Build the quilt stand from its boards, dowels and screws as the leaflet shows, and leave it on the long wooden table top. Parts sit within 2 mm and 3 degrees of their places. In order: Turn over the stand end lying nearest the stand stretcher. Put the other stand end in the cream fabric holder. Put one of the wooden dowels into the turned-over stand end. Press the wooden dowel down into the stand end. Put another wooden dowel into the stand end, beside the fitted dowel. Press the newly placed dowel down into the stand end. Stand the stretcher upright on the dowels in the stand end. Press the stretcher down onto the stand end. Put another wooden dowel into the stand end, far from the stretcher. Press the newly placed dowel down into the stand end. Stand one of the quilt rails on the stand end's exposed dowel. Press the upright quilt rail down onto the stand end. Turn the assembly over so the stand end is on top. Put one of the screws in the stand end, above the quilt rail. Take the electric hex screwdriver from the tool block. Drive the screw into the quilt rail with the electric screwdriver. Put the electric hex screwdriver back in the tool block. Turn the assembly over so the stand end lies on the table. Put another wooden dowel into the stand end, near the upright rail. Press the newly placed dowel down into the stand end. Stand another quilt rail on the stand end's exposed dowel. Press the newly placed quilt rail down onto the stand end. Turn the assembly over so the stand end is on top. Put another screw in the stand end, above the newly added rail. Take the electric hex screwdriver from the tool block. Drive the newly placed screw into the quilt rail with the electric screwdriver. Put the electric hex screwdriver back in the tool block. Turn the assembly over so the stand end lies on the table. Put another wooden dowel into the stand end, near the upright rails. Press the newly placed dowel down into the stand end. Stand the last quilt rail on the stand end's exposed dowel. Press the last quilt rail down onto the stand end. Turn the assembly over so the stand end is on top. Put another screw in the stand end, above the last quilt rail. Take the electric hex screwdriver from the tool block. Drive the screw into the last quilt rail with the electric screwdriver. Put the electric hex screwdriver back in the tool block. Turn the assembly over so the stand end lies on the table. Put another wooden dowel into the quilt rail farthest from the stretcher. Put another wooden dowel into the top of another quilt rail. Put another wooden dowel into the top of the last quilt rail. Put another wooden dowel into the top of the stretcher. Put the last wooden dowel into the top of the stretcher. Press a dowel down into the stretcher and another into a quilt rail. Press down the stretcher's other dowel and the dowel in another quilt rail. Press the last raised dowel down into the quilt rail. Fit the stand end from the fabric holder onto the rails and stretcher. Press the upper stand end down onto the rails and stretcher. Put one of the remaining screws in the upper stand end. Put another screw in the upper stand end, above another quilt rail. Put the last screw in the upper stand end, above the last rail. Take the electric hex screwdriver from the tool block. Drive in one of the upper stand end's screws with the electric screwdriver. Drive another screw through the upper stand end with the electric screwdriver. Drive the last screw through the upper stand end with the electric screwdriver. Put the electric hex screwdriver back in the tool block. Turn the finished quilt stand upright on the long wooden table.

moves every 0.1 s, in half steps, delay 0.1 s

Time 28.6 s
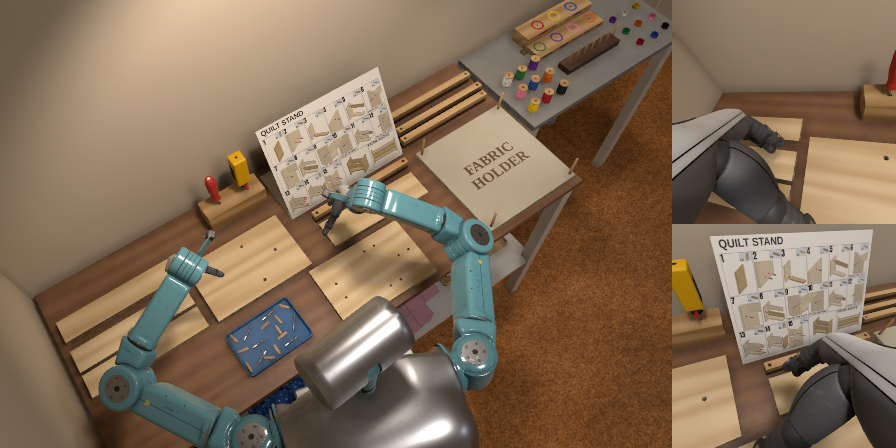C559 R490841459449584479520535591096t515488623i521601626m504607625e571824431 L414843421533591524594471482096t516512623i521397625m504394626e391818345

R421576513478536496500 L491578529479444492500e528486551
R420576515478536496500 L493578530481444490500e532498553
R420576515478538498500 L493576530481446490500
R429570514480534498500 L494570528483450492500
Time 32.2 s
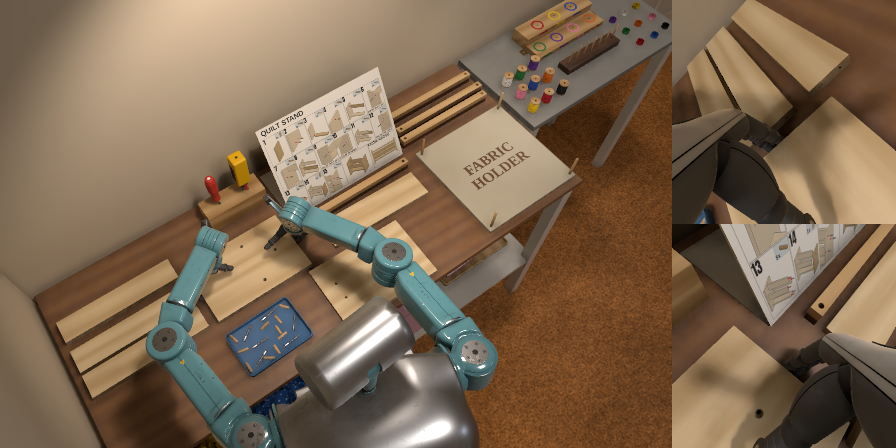C559 R459881464444581481560555557096t515488623i521605624m505606625e532827419 L413885434528594520576465555096t516512623i522394624m504394626e407828366

Rm499501500 L500500500
R494504496i500498501 L504500502
R489504493 L507500507
R485504491 L511500509
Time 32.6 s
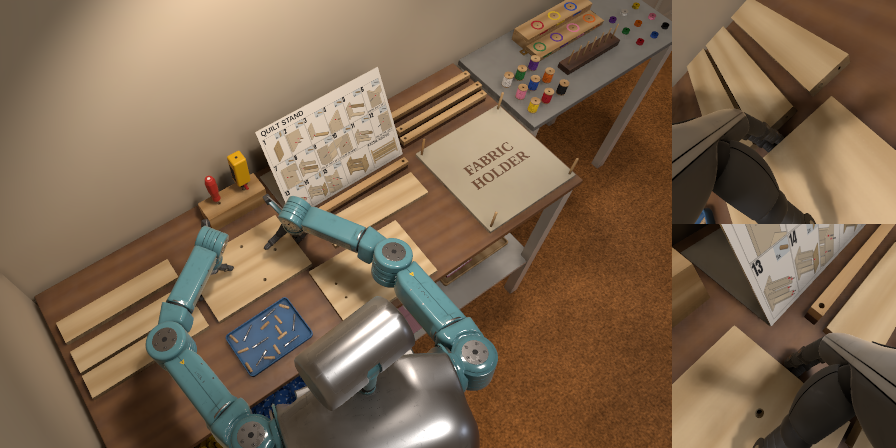C559 R458881464444581481560555557096t515488623i521606624m504607625e531826418 L413885434528594520576466555096t516512623i522394624m504393625e408828367

R485506489 L513500509
R485506489m499498501 L513500509i499503501
R483506489498498504500i499497501 L513500509i499505502m500505501
R485506489m499496502 L511500509i499507503m500507501
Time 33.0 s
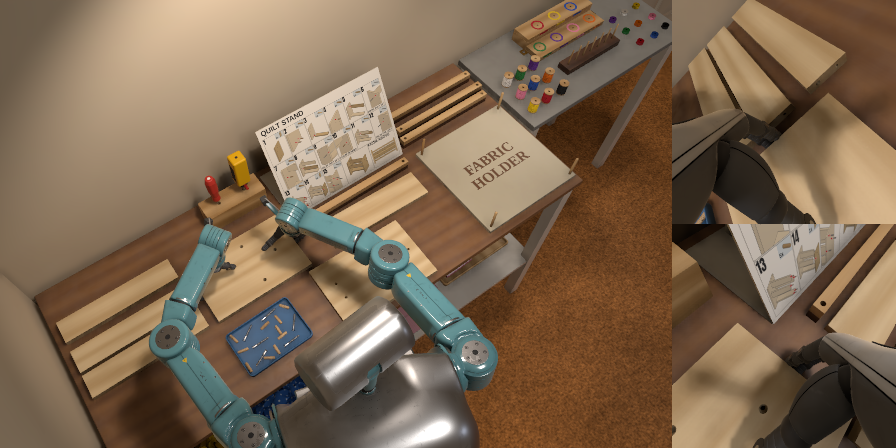C559 R457881463445582482561554557096t515487623i522609623m504610624e529826417 L415885435527594520576466555096t516512623i521389622m504388624e409828368

Ri500494502m500494502 Li499509503m501509501
Ri500492503m500493503 Li500510504m501510502
Rm500491503 Li500511504m501511502
Ri500491503m500491503 Li500512504m500512502
Ri500490503m500490503 Li499513504m500513502
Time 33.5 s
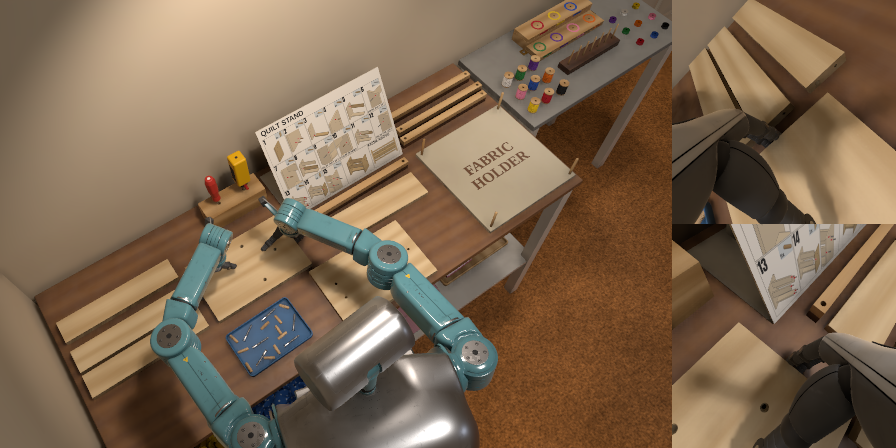C559 R457881463445582483562553558096t515487623i521610623m504611624e529826417 L415885435527594520576467555096t516512623i522389622m504389624e409828368

R485496489i500490504m500490503 L513486507i499513504m500513502
R481478484i500490504m501489503 L517468510i499513504m500513502
R479450484i500488504 L519444512i499514505m500514503
R479424484m501486503 L517424510m500515503
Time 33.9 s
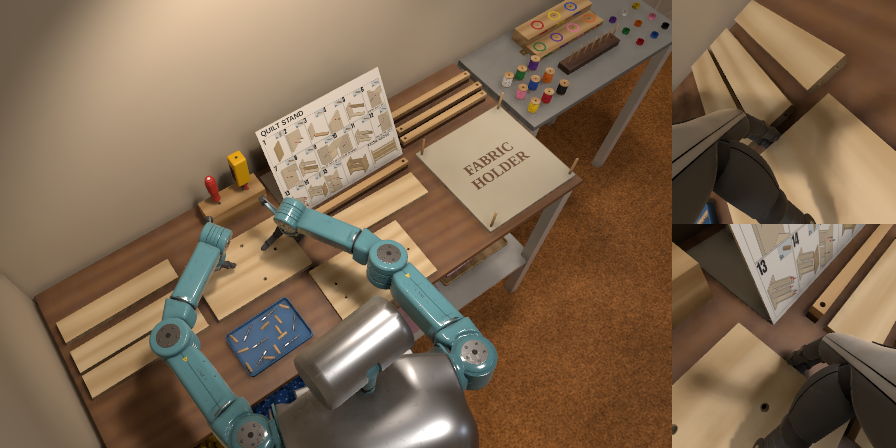C559 R457877463445582483562554557096t515488623i521610622m504613625e529824418 L415880435527594519576467556096t516512623i521390622m504389624e409826369

R479408482i500485505m501485503 L517408510i499516505m500516503
R478400480m501484503 L519400510502502496500i499516505m501517502
R484400477i500484505m501482502 L525402508i499517505
R492410471i499483505 L534412503m501517502
